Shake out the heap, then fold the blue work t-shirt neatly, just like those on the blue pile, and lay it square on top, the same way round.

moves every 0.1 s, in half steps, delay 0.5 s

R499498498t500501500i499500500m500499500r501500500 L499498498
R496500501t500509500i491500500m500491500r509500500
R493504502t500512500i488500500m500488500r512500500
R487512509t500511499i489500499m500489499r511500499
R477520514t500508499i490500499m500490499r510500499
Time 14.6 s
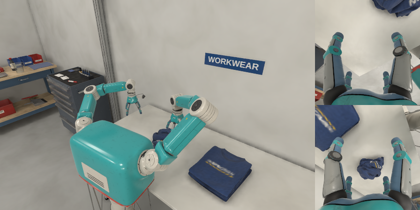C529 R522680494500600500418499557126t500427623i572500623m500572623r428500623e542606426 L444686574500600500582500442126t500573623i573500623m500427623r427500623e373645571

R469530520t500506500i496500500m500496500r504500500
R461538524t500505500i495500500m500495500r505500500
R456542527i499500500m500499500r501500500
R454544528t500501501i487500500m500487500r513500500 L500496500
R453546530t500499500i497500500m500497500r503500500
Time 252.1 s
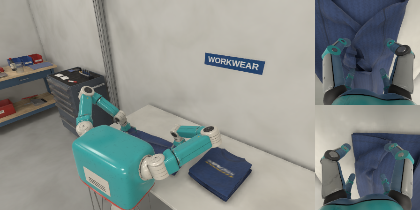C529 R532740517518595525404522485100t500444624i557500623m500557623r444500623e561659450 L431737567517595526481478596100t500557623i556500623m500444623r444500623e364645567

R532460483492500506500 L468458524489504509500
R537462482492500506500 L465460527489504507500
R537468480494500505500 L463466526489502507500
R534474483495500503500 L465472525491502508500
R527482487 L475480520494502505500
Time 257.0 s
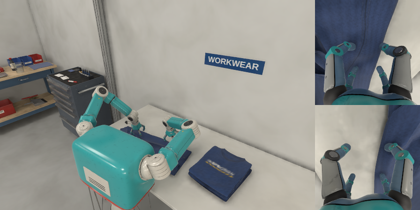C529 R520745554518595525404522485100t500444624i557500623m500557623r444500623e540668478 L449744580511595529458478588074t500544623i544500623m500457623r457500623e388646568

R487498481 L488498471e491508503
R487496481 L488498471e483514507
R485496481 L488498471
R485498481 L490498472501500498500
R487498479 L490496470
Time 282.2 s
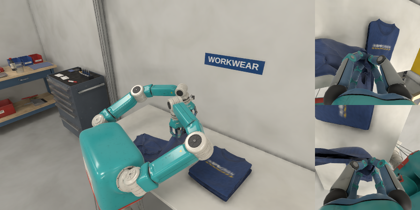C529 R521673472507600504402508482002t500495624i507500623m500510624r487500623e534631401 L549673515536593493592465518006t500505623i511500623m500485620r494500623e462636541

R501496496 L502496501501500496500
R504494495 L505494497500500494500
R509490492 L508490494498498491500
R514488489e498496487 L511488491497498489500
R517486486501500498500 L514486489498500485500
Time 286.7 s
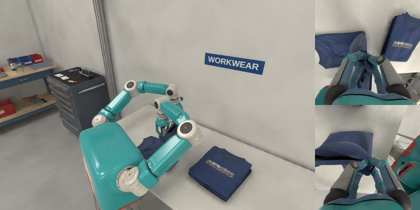C529 R499682489501600500402501482002t500495624i507500623m500510624r487500623e527631422 L526682530519598494597482519006t500505623i511500623m500485620r494500623e449635560

R466534521e482508532 L466534521499500502500
R467534519 L466534521
R467534519 L466534521499500502500
R467536519 L469534520
R471536519 L471534519
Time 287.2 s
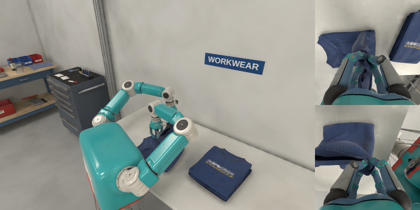C529 R490692495501600500402501482002t500495624i507500623m500510624r487500623e524634432 L516691537513599494598488519006t500505623i511500623m500485620r494500623e443638568

R475528513 L476530516
R480524511 L479524513498500501500
R486516506 L487514509
R491508503 L493508504
R496502501 L496502501
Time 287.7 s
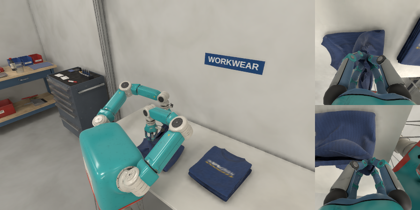C529 R481702501501600499402500482002t500495624i507500623m500510624r487500623e520638441 L508701542512599493598490519006t500505623i511500623m500485620r494500623e436641575

hold
hold
hold
hold
hold
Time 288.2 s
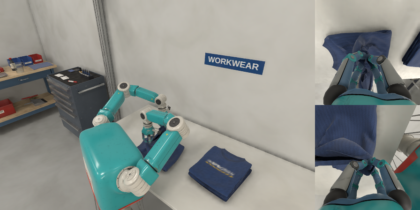C529 R477708504501600500402500482002t500495624i507500623m500510624r487500623e517641446 L503707545512599492598490519006t500505623i511500623m500485620r494500623e432644578

hold
L501496498 B500500501
R501496498 L501496498500502500500 B500500503
L501496498 B500500505
R499498496500502500500 L501498496 B500500508
R499498496 L502498494 B500500510
R502496494500502500500 L504496495502502499500 B500501512
R504498495500502500500 L508496494502504501500e511494493 B500501513
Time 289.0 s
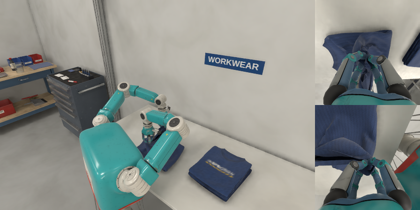C529 R477708504501600500402500482002t500495624i507500623m500510624r487500623e517641446 L503708545511599492598490519006t500505623i511500623m500485620r494500623e432644579

R504498493500504500500 L511496491500504500500e516494490 B500502515
R505498491500506500500 L514496488500504500500 B500502516
R505498489500506500500 L515498486500506500500 B500503517
R509496490500506500500 L517498484500506500500 B500504518
R509496490500506500500 L519498485500506500500 B500504519
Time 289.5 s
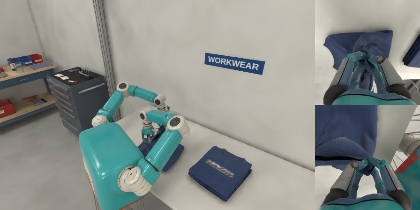C529 R476708504500600500402500481002t500495624i507500623m500510624r487500623e518641447 L502707546512599492597490520006t500505623i511500623m500485620r494500623e430644578

R510498488500506500500 L520496483500506500500 B500505520
R510498488500506500500 L522496482500506500500 B500506521
R512498489500508500500 L523498480501508498500 B500507522
R512498487500508500500e508490486 L525498480501508498500 B499508522
R513498485498508499500 L525496480500508500500 B499509522
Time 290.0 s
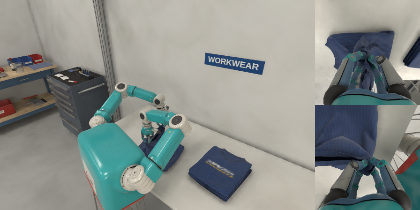C529 R475708505500600500402500480002t500495624i507500623m500510624r487500623e521640450 L501708547512599492597490521006t500505623i511500623m500485620r494500623e427644575

R513496485498510499500 L526496476500510500500 B499510524
R513496485500510500500 L527496479500510500500 B499511524
R513498485500508500500 L527498479500508500500 B498512524
R513498485500508500500 L526496476500508500500 B498513524
R512496483500510500500 L526496476502510501500 B499514525
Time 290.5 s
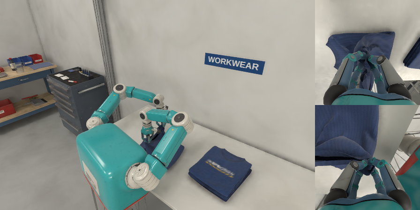C529 R475708506500600500402500478002t500495624i507500623m500510624r487500623e524639454 L500708548512599493597490522006t500505623i511500623m500485620r494500623e425645571

R513496485500510500500 L527496479502510499500 B499515525
R515498486500508500500 L530498478501508498500 B499516522
R513498483500508500500 L528496475500508500500 B499517523
R511498484500510500500 L526496476500510500500 B499518522
R513498485500510500500 L526498476500510500500 B499519522
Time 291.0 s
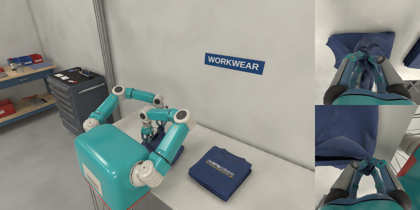C529 R475708506501600500403500478002t500495624i507500623m500510624r487500623e527638459 L500707548512599492597490523006t500505623i511500623m500485620r494500623e423646567

R512498487500508500500 L523498480500508500500 B499520521
R510498486500508500500 L522496482500508500500 B500521520
R510496486500508500500 L520496481500508500500 B500522520
R510498488500506500500 L522498482500506500500 B500523515
R510498486500506500500 L523496480500506500500 B501523516
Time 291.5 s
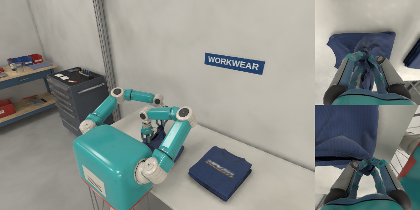C529 R475708506500600500402500478002t500495624i507500623m500510624r487500623e531637464 L500707548512599493597490523006t500505623i511500623m500485620r494500623e422648561

R508496488500506500500 L518494482501506498500 B501524516
R507496492498506499500 L514498488501506498500 B501525511
R507498490500506500500e502492492 L515498486502506501500 B502525512
R505498491500504500500 L512496489 B502526511
R504496493500504500500 L509498490500504500500 B502526507
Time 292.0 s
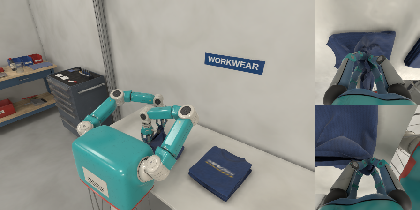C529 R475708505500600500402500478002t500495624i507500623m500510624r487500623e533636467 L500708548511599492597491522006t500505623i511500623m500485620r494500623e422650556

R504496493500504500500 L509498490500504500500 B503527506
R502498494 L507498492
R501498496500502500500 L506496493500502500500
R502496494 L506496493
R502498494500502500500 L506498495500502500500
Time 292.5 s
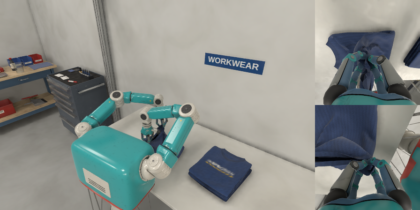C529 R475708505500600500402500479002t500495624i507500623m500510624r487500623e534635469 L500707547512599493597490521006t500505623i511500623m500485620r494500623e422650553

R501498496 L503498497
hold
hold
hold
hold
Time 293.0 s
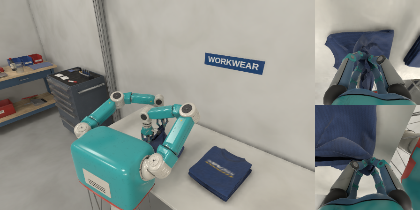C529 R475708504500600500402500480002t500495624i507500623m500510624r487500623e535635469 L501707546512599492597490520006t500505623i511500623m500485620r494500623e423651551

R498500499 L498500499 B500500500
R495502503 L495502503
R487506502 L486506506
R489514509498502499500 L492514506500502500500
R488522513 L492522512498502499500
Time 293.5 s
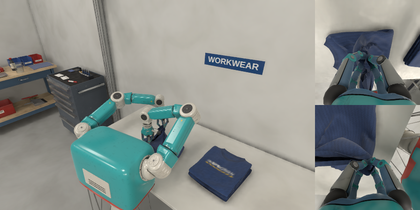C529 R475708504500600500402500481002t500495624i507500623m500510624r487500623e536635469 L502707545512599492598490519006t500505623i511500623m500485620r494500623e423651550

R479520513499500498500 L481520513
R474522515 L474524515501500498500
R475526520499500498500 L475528520
R478528518 L478528518499500498500
R477526514501502498500 L476526516
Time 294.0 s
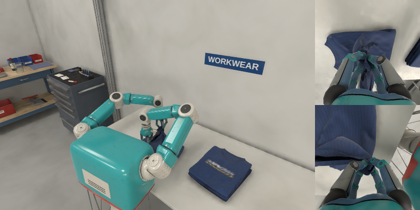C529 R474711505501600499402500481002t500495624i507500623m500510624r487500623e534636471 L500710546512599492598490519006t500505623i511500623m500485620r494500623e422652551

R477524514501502498500 L477524514
R477526514499500498500 L479526515
R477528514e468516522 L478528516499500498500
R477526514499500498500 L478526516
R477524514 L477526514499502498500
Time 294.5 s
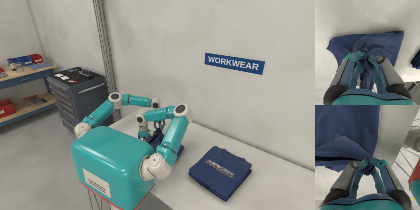C529 R469717510502600498402502481002t500495624i507500623m500510624r487500623e527641478 L496717551513599491598489519006t500505623i511500623m500485620r494500623e416655557

R477526514499500498500 L479526513497502497500
R477528514 L477528514497500497500
R477528514499500498500 L476526516497500495500
R478526512499500498500 L477524514
R478524512499500498500 L479524513499500498500
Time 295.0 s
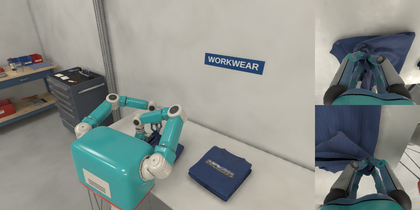C529 R463726514505600497402504482002t500495624i507500623m500510624r487500623e519645484 L489725555515598490597487519006t500505623i511500623m500485620r494500623e410659561

R482522511499500498500 L483522509499500498500
R485518508 L485516508499500498500
R491510503 L490510505
R493504502 L495504503
R496500501 L498500501
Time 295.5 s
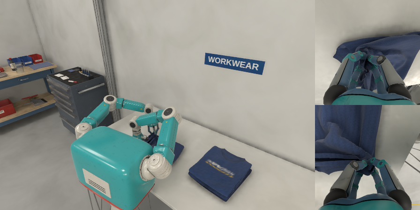C529 R457734518507600495402506482002t500495624i507500623m500510624r487500622e512652489 L484733559518598487597484518006t500505623i511500623m500485620r494500623e404664565

R498500499498500499500
R499498498
hold
hold
hold
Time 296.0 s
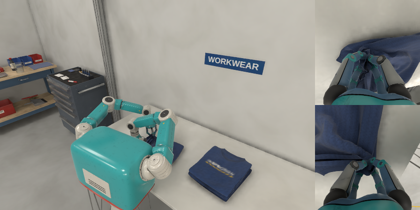C529 R454738521508600494402507482002t500495624i507500623m500510624r487500622e507656491 L480738561519597486597483518006t500505623i511500623m500486620r494500623e400667566

hold
hold
hold
hold
hold
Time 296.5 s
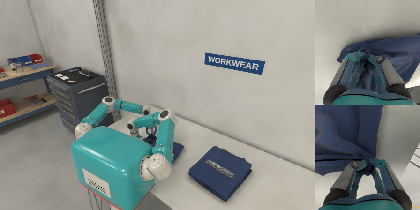C529 R453738521508599494402507482002t500495624i507500623m500510624r487500622e507656491 L480738562519597486597483518006t500505623i511500623m500486620r494500623e400667566

hold
hold
hold
hold
hold
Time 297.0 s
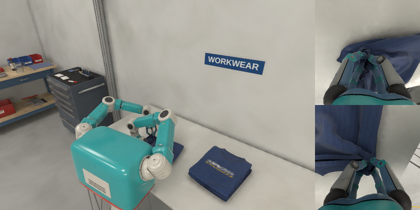C529 R453738521508599494402507482002t500495624i507500623m500510624r487500622e507656491 L480738562519597486597483518006t500505623i511500623m500486620r494500623e400667566

hold
hold
hold
hold
hold
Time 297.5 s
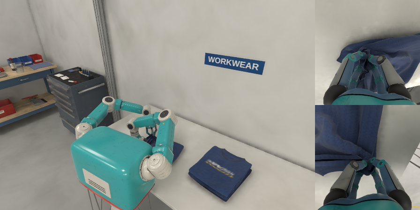C529 R453738521508599494402507482002t500495624i507500623m500510624r487500622e507656491 L480738562519597486597483518006t500505623i511500623m500486620r494500623e400667566

hold
hold
hold
hold
hold
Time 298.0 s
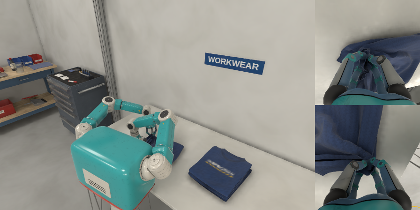C529 R453738521508599494402507482002t500495624i507500623m500510624r487500622e507656491 L480738562519597486597483518006t500505623i511500623m500486620r494500623e400667566

Re506512502
Re515536505
Re522550504
Re522552504
R498498499e512538502 L498498499499500498500
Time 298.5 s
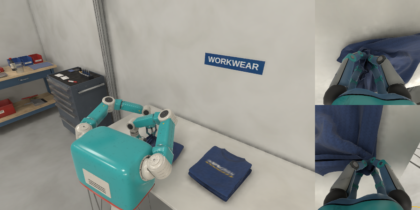C529 R453738521508599494402507482002t500495624i507500623m500510624r487500622e507656491 L480738562519597486597483518006t500505623i511500623m500486620r494500623e400667566

R496498499 L496498501
R494502500501502498500 L493502504499498498500
R491504503 L492504506497498495500
R489508503501500498500 L490508505497500495500
R488508505 L489508507497500495500
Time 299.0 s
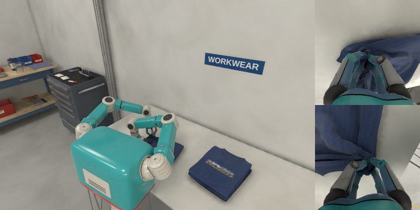C529 R453739521508599493402507482002t500495624i507500623m500510624r487500622e511665492 L480738562519597486597483519006t500505623i511500623m500486620r494500623e400667566

R488508505 L489508507495500494500
R490508505501500498500 L490508505495500494500
R491510503 L490510505495500494500
R491510503 L490510505496500493500
R491508503 L490508505496500493500
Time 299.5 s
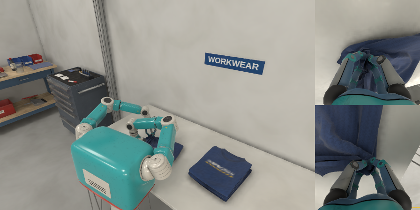C529 R452740521509599494402508483002t500495624i507500623m500510624r487500622e509668493 L479739563523596485596481520006t500505623i511500623m500486620r494500623e397669567

R491508503e496520501 L493508504497500495500
R493506502e500524500 L495506503497500497500
R496504501e500522500 L498502501499500498500
hold
R498498499 L498498499
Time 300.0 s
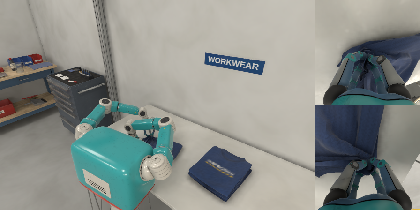C529 R449743523510599494402509482002t500495624i507500623m500510624r487500622e505670494 L476743565528594481595476521006t500505623i511500623m500486620r494500623e392672569

hold
hold
hold
hold
Rt500523483i472500476m500466473r529500479 Lt500479484i469500476m500524484r527500476
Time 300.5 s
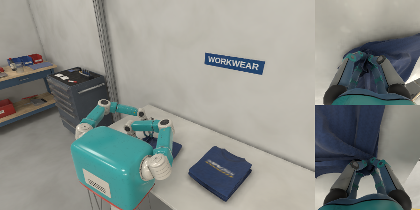C529 R448745524510599494402509482002t500495624i507500623m500510624r487500622e505674494 L475744565531593479594473521006t500505623i511500623m500486620r494500623e390674569

Rt500509492i485500488m500480486r517500489 Lt500491492i482500487m500514492r514500488
Rt500490498i506500498m500502496r498500498 Lt500510499i503500498m500498501r493500498
Rt500479501i517500500m500514499r489500501 Lt500519501i513500500m500490503r482500501
Rt500482500i519500501m500515499r488500501 Lt500518501i514500501m500489503r481500502
Rt500487500m500514501r488500502 Lt500513501i513500502m500490503r484500502
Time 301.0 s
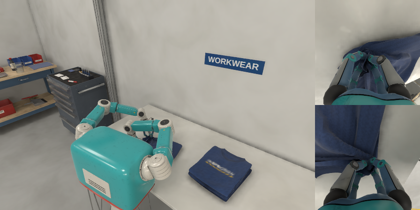C529 R448745524510599494402509482002t500495624i507500623m500510624r487500622e505674494 L475744565531593479594473521006t500505623i511500623m500486620r494500623e390674569

Rt500496500i506500501m500506501r495500501 Lt500504500i505500501m500496501r494500501
Rt500500501m500501500r499500500 Li501500500m500499500r499500500
Rt500502500i498500500m500497500r504500499 Lm500501499
Rt500506498i492500498m500491497r510500497
hold
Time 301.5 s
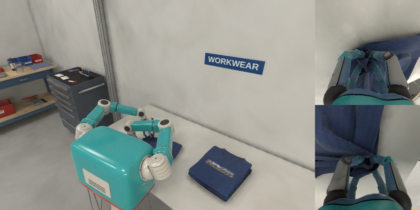C529 R448745524510599494402509482028t500478623i519500622m500520622r479500623e505674494 L475744566531593479594473521029t500521623i520500622m500478623r481500623e390674569

Rt500503499i496500499m500496499r505500499
Rr501500500
Rt500499501i501500501m500502501r499500501
Ri502500501m500502501r498500501
R498496499 L498496499
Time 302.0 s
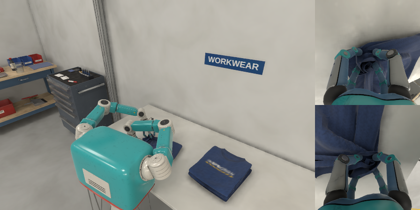C529 R448745524510599494402509482033t500477623i523500622m500523622r478500622e505674494 L475744565531593479594473521037t500525623i525500623m500475623r475500623e390674569

R498490499 L496492501
R496482499499500502500m500501501r499500501 L495484503
R496472501501500502500 L493472504
R495466503501500502500 L493464504
R496460501501500504500 L495460503501500502500
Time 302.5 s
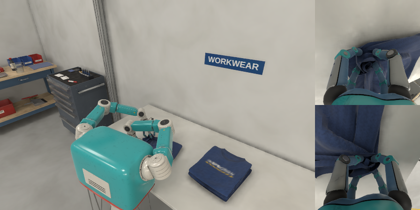C529 R448745524510599494402509482028t500479622i520500622m500520622r482500622e505674494 L475744565531593479594473521036t500525623i525500623m500475623r475500623e390674569

R500458500i501500501 L498458499502500507500
R503458497t500497500i504500501m500504500r495500500 L500458494505500510500
R505458497 L501458490509500511500
R509458497m500503500r496500500 L502458488511500514500
R514460496 L505458485509500513500
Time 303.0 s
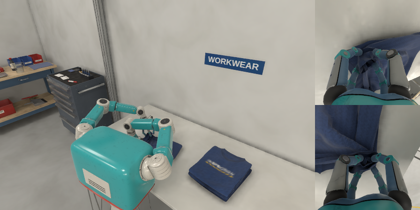C529 R447740525509599494402508482029t500478623i521500622m500521623r480500623e505672494 L474740567531593479594473521036t500525623i525500623m500475623r475500623e388672569

R516462496 L507462483507500512500
R516468496 L505468483507500511500
R511476497 L504476487506500508500e516474490
R505486497 L503486490
L501492496
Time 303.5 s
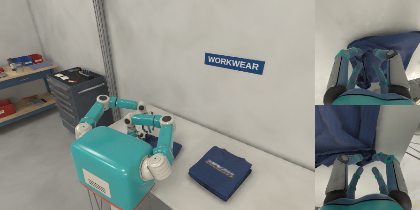C529 R448729525507600494402506482035t500476623i524500623m500524623r476500623e508667493 L474729565523596485596481520036t500525623i525500623m500475623r475500623e391663568

R501496498
hold
hold
L501498498
R501498498 L503498497 B500500503
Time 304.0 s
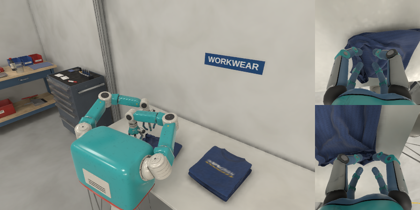C529 R452722524507600494402506482036t500475623i525500623m500525623r475500623e511663492 L475722562514598490597488519036t500525623i525500623m500475623r475500623e396657566

R503498497502502501500 L506498495500502500500 B500500507
R505498497 L507496496 B500500511
R506498495500502500500 L508496494500502500500 B500500515
R507498496500504500500 L511496493502504501500 B500501518
R510498495500504500500 L515498492502506501500 B500501521
